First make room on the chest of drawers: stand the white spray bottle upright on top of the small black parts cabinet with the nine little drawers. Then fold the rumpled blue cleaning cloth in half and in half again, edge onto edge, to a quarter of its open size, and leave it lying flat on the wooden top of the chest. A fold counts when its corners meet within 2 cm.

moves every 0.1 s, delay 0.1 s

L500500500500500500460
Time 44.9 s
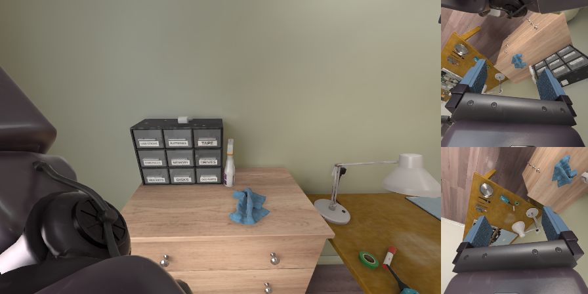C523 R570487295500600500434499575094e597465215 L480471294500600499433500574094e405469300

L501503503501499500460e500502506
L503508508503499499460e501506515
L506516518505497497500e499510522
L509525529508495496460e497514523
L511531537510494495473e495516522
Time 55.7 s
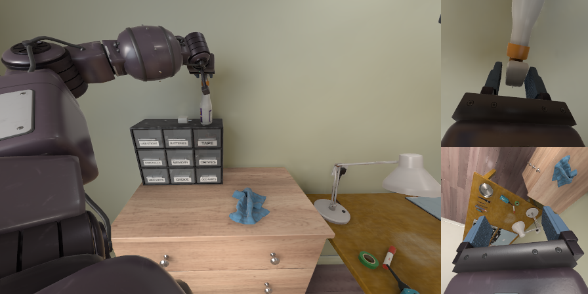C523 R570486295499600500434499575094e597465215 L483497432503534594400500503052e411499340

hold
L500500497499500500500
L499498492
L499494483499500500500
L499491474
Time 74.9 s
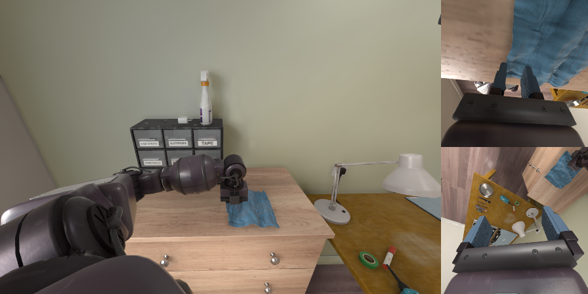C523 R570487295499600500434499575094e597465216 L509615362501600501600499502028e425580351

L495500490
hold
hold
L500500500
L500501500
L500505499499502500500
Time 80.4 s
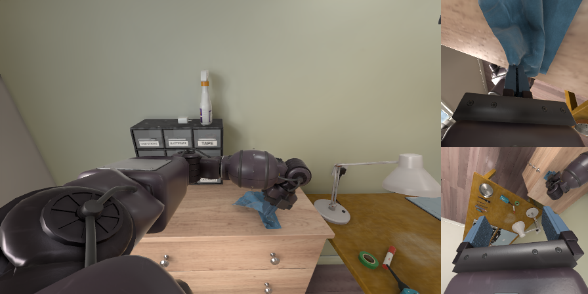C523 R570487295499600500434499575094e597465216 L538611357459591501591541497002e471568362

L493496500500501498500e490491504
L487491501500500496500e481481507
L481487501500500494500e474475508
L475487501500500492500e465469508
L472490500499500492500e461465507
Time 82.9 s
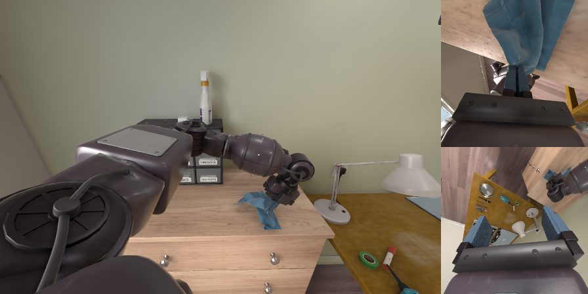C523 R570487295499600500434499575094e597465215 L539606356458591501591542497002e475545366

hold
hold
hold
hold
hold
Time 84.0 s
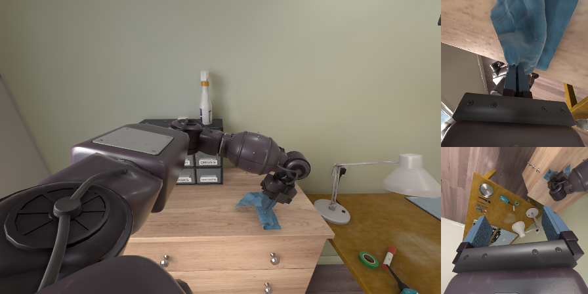C523 R570487295499600500434499575094e597465216 L536604357462593502593538497002e470543367

L465491501499500490500
L466498500499500490500
L467507500499500491500
L470515500499500491500
L472520501499500492500
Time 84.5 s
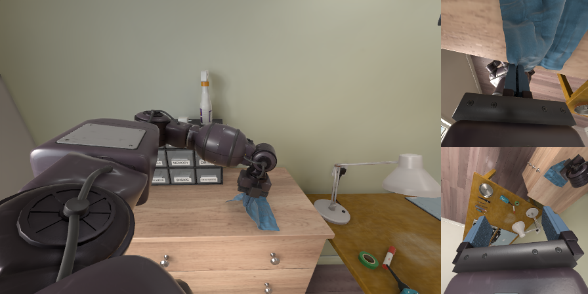C523 R570487295499600500434499575094e598465216 L519601357479598501598521496002e445537366

L475521500499500493500
L477520500499500493500
L482515500500500495500
L488510500500500497500
L495505500500500498500
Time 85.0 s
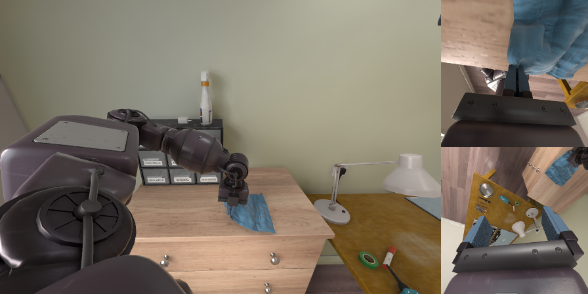C523 R570487295499600500434499575094e598465216 L506610357491600501600509496002e430535361

hold
hold
hold
hold
L502500500500500503500
L504500500500500506500
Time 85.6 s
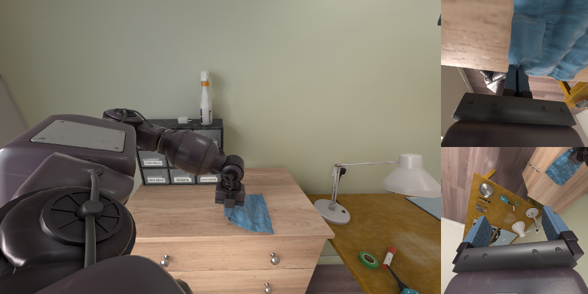C523 R570487295499600500434499575094e598465216 L505612357493600501600507496002e428535361

L509500499501499511500
L512499498501499516500
L515498497501500519500
L517498497501500519500e547513509
L522499496501500517500e550512507
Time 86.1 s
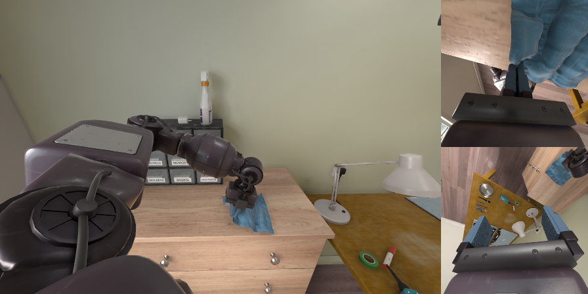C523 R570487295500600500434499575094e598465216 L510611356469595501595531497002e441540365

L527499495501500514500
L531500495501500511500
L532501495501500508500e544505500
L531503495e539497499
L528503495e532498498
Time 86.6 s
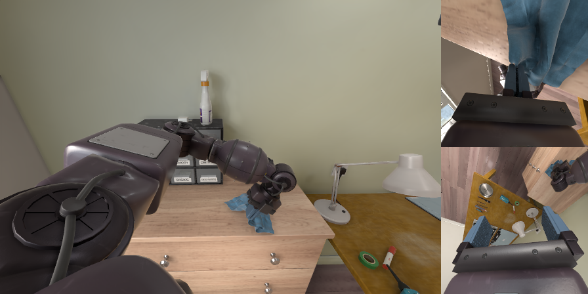C523 R570487295500600500434500575094e598465215 L525611353450586501586550498002e465545367

L522503496
L514503498
L507501499
L502500500
hold
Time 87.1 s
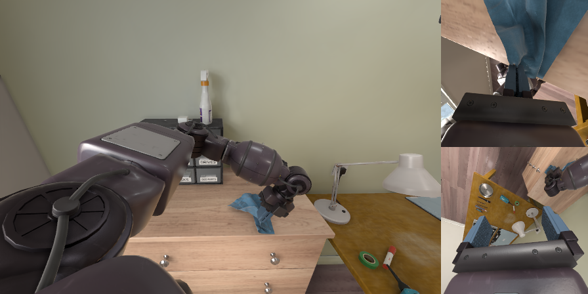C523 R570487295500600500434499575094e597465215 L533612352450587501586550497002e476545366

hold
L496497501500500498500
L491493502500500495500
L483487504499500490500
L476484505499500486500
L470484506499501482500
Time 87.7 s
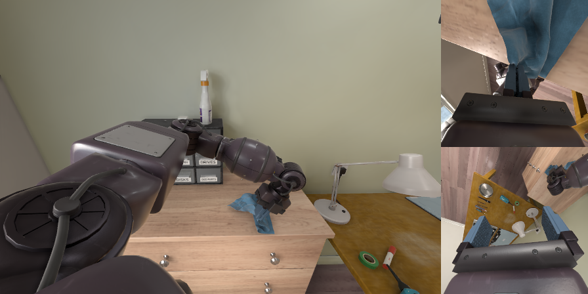C523 R570487295499600500434499575094e597465216 L529610353456590502590544497002e469543367

L468489506498501481500
L468498505498500480500
L470508505498500480500
L472515503498500481500
L474519503499500481500
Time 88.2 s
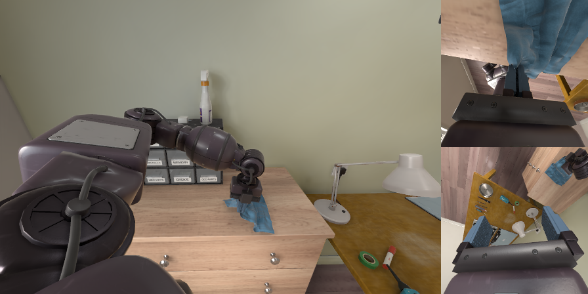C523 R570487295499600500434499575094e598465216 L514606356488599500599512496002e438534364

L478521502499500482500
L482521501499500483500
L487521501498500484500
L489521500499500485500
L492516500499500488500
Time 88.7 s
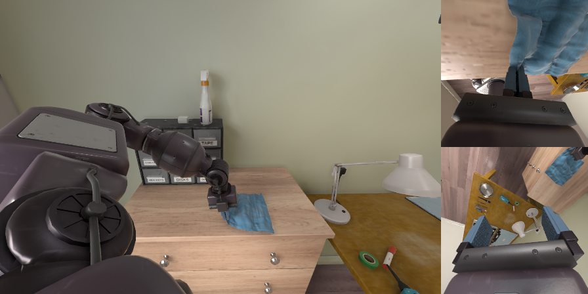C523 R570487295499600500434499575094e597465216 L503616357519598499598481496002e419530356

L494510499500500492500
L497504500
L499502500
hold
hold
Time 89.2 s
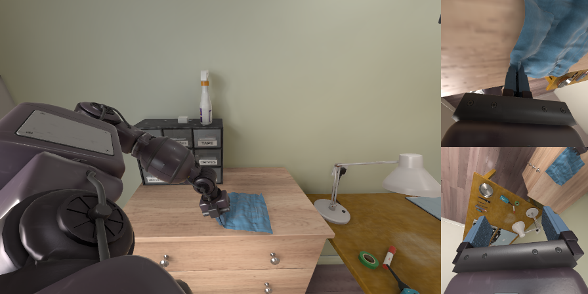C523 R570487295499600500434499575094e597465216 L500621357531595499595469496002e415530354

L500500500500500500516
hold
hold
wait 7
L500499500
L499496500
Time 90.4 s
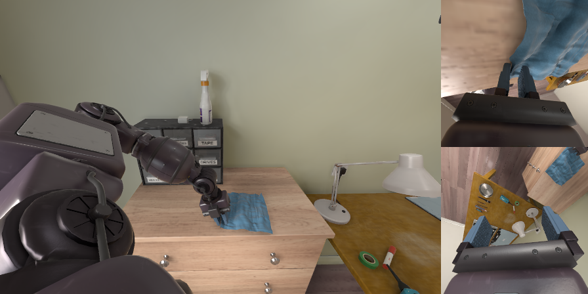C523 R570487295499600500434499575094e597465216 L500621357531595499595469496018e415530354

L498491501
L497483504
L497479507500501500510
L499484508501507502500
L501491508502514504500
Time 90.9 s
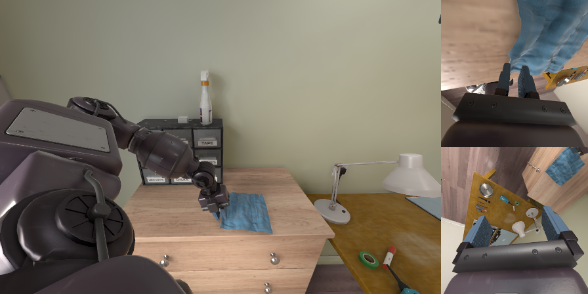C523 R570487295499600500434499575094e597465216 L499614359531595499595469495018e413525352

L502496508503519505500
L502498507503520505500
L503498507504520505500
L503497508504519505500e511501506
L504498510503519505500e509502506
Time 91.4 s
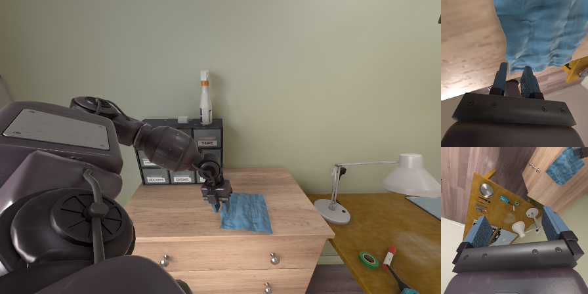C523 R570487295500600500434499575094e597465216 L500612362522597495591477466028e415526354

L504498511503520505500e510504506
L504499510503520505500
L504498511504519505500
L504498511504519505500
L504499511504519505500
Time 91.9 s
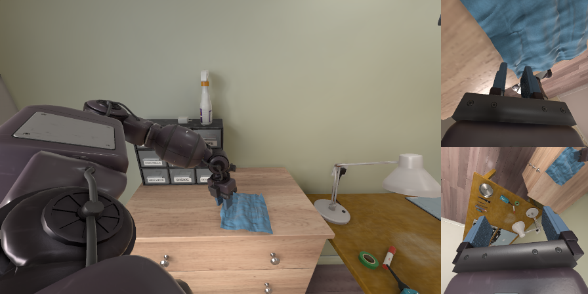C523 R570487295499600500434499575094e598465215 L502612367512599495576488436028e420528357

L504500512503519505500
L504500512503519505500
L504499513503520505500
L503500514504520504500
L504501518502520502500
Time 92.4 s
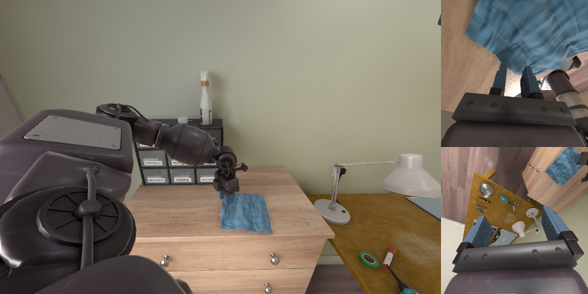C523 R570487295500600500434499575094e598465216 L504611373502600498550497413028e426531360

L505503524501520501500
L506504527500520500500
L505505527500520500500
L504505526500520500500
L504506524501518500500
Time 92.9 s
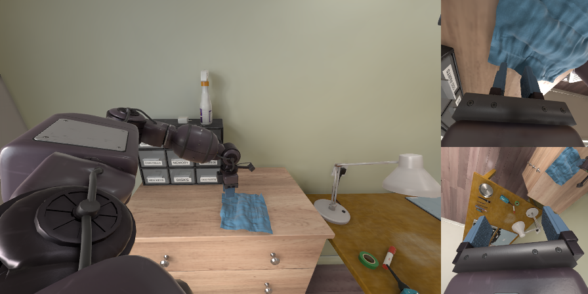C523 R570487295499600500434499575094e598465216 L507613386500600499512499401028e431535362

L503505519501514500500
L502503512500509500500
L500501506500504500500
hold
hold
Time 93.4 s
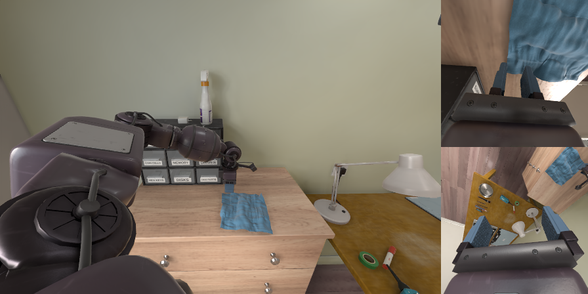C523 R570487295499600500434499575094e598465216 L507615393499600500494500400028e434537363

hold
L497504501
L493509503500498500500
L491516504500497499500e499503500
L492520504e500503500
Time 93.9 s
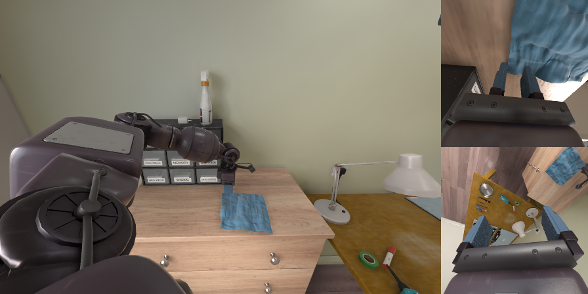C523 R570487295499600500434499575094e598465216 L506617394500600500496500400028e433538363

L495518502e500505500
L498511501
L500506500
hold
hold
